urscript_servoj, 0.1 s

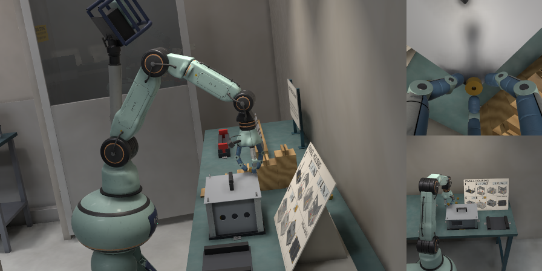R joints 10 19 99 2 54 -112, 473 -83 1013, 0 1 -100, -19 98 1, 35, tips 0 -26 147, 22 13 147, -22 13 147. Torso joints 276. Base. Camera 454 -1988 1636, -7 97 -24, 99 4 -13
servoj([0.1771, 0.3388, 1.7241, 0.0378, 0.9496, -1.9575])
rq_move(192)
set_thumb([0.000, -0.026, 0.147])
set_index([0.022, 0.013, 0.147])
set_middle([-0.022, 0.013, 0.147])
set_torso([0.276])
set_base([0.000, 0.000, 0.0000])

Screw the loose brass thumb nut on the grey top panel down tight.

servoj([0.1755, 0.3376, 1.7259, 0.0333, 0.9460, -2.4244])
set_index([0.022, 0.012, 0.147])
set_middle([-0.023, 0.012, 0.147])
